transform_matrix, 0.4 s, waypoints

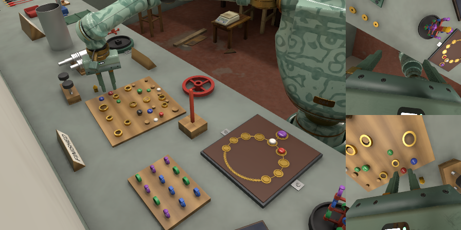R 448 -620 899, 0 0 -100, 77 -64 0, 25. L 457 242 1087, 0 0 -100, 0 -100 0, 110. Base. Camera 944 49 1450, -58 -47 -66, -57 82 -8
right matrix: 0.641 0.767 0.002 0.448 0.767 -0.641 0.005 -0.620 0.005 -0.002 -1.000 0.899; gripper: 0.025
left matrix: 1.000 0.001 -0.002 0.457 0.001 -1.000 0.000 0.242 -0.002 0.000 -1.000 1.087; gripper: 0.110
base: 0.000 0.000 0.000

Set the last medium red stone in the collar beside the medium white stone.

right matrix: 0.641 0.767 0.002 0.449 0.767 -0.641 0.005 -0.621 0.005 -0.002 -1.000 0.882
left matrix: 1.000 0.001 -0.001 0.457 0.001 -1.000 0.000 0.242 -0.001 0.000 -1.000 1.087
